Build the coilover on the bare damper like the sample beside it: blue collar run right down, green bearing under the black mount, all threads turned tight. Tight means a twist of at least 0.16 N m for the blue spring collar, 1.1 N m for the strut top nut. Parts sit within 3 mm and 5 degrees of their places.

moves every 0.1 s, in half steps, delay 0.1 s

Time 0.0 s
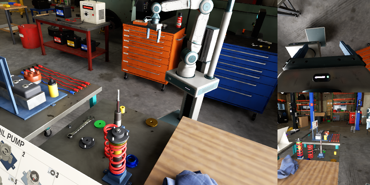C531 R537611635500600500440500580110e625543635

hold
R500494500
R500480500e500482500
R500464500e500464500
R500456500e500454500
R500462500e500456500
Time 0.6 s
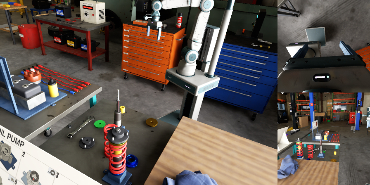C531 R537603635500600500440500580110e625537635

R500472500e500468500
hold
hold
hold
hold
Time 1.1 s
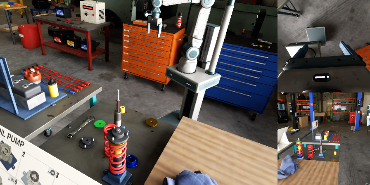C531 R537601635500600500440500580110e625533635

hold
B502500499
B509500495
B521500489
B533499482
B545499475
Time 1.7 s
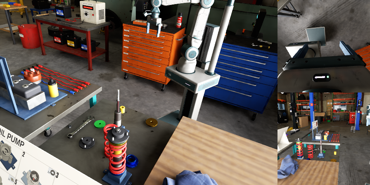C531 R533600633500600500442500581110e618533630

B554499471
B561498469
B565498465
R499500502 B567498464
B567498466
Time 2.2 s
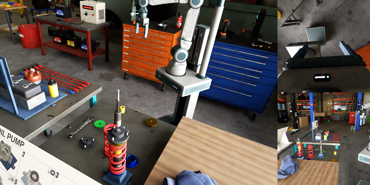C531 R508600627500600500451500587110e591533614

B564498467
B558498470
B550499474
B540499479
R502500501 B530499485
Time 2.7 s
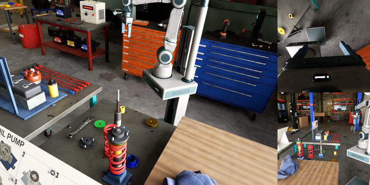C531 R481601623500600500461500592110e564533601

B517499491
hold
hold
hold
hold
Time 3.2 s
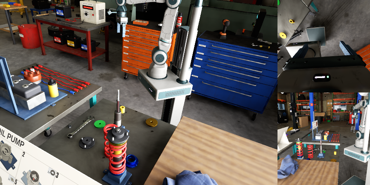C531 R476601623500600500463500593110e561533600

hold
hold
B500500500
hold
Re504500516
Re506502527
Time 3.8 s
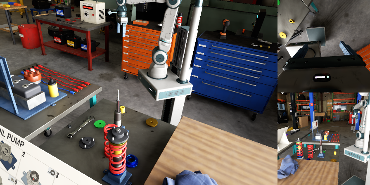C531 R476601623500600501463500593110e561533601

Re506502527
Re507502525
Re506502527
Re506504529
R500500500e506504529
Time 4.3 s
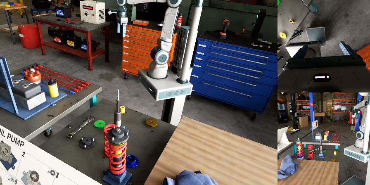C531 R476601623500600500463500593110e562534608

Re505504531
Re505506533
Re504508537
R500498500e504508541
Re504508543
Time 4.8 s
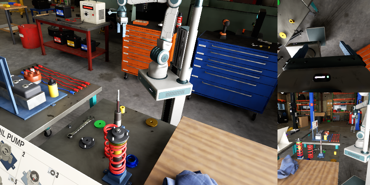C531 R476601623500600500463500593110e563535617

Re503512547
Re502514549
Re501516552
R502498499e498518556
R502496488500494506500e505522558
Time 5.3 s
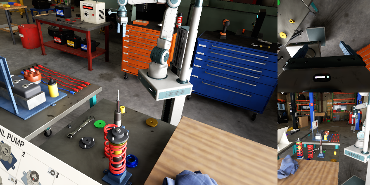C531 R476601623500600500463500593110e564539631

R502490459502482520500e526526554
R504484432502472534500
R506480418502466540500
R506478416500464542500
R505478414501464540500
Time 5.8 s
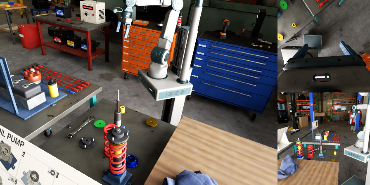C531 R477597606472596499444485581110e573547643

R506476412499464539500e522528538
R505476407498462541500e514528538
R507474406496462541500e507524533
R509472402497462539500
R510472398495460538500
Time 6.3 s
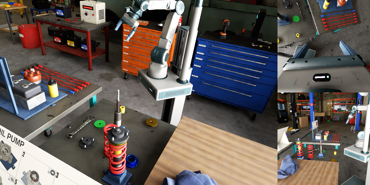C531 R479589579440578481429459558110e577552650

R511472393493460538500
R515472389493460536500
R516474386492460533500e476490497
R517478382493460529500e472484488
R519488380492462527500e475474472
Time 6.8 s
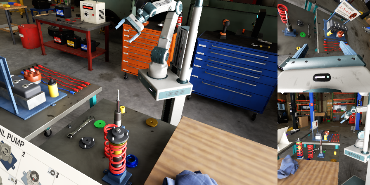C531 R482583553431558457428441536110e572551650

R520498379492462525468e478466456
R522510377494462521500e480460442
R521522383495464517500
R518532391497470511500
R517540403498476508500
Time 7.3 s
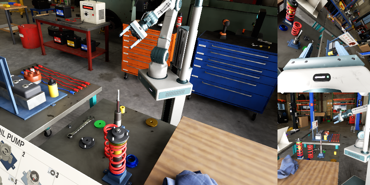C531 R488586522439544433431430517078e569541633

R514544421496482505500
R511546435498484501500
R508548438498486499500e514486400
R508560431496484499500e485486404
R512574426496484499500e459484402
